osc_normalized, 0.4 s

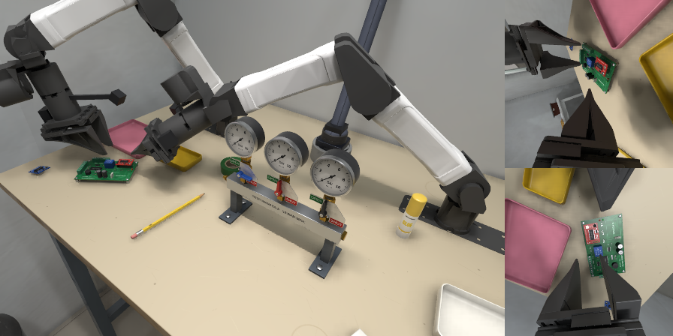R 372 -406 55, -13 16 -98, 79 61 0, 37. L 351 -323 65, 67 -55 -50, -22 49 -84, 0. Camera 673 207 436, -68 -45 -58, -58 81 4

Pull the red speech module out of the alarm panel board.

[-0.096, 0.121, 0.003, 0.067, 0.057, -0.003, 0.03, 0.000, 0.000, 0.000, 0.000, 0.000, 0.000, 1.00]
